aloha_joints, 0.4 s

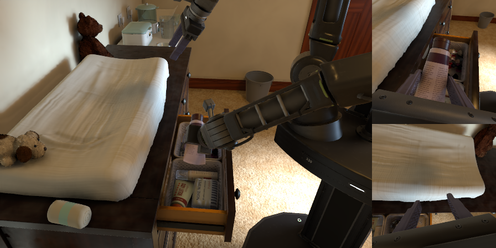R joints 58 -26 2 121 -21 36 162, 258 -612 396, 24 -50 -83, -54 -78 31, 62. L joints -38 64 4 79 41 43 58, 379 -349 202, -31 -67 -67, -78 59 -23, 60. Torso joints 577. Camera 852 166 746, -53 -63 -56, -77 64 0
[-0.655, 1.125, 0.078, 1.375, 0.708, 0.752, 1.018, 0.55, 1.020, -0.458, 0.043, 2.113, -0.361, 0.629, 2.835, 0.57, 0.577]

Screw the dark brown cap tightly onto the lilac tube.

[-0.853, 1.110, -0.131, 1.310, 0.508, 0.815, 1.213, 0.51, 1.019, -0.461, 0.044, 2.114, -0.361, 0.629, 2.835, 0.57, 0.577]
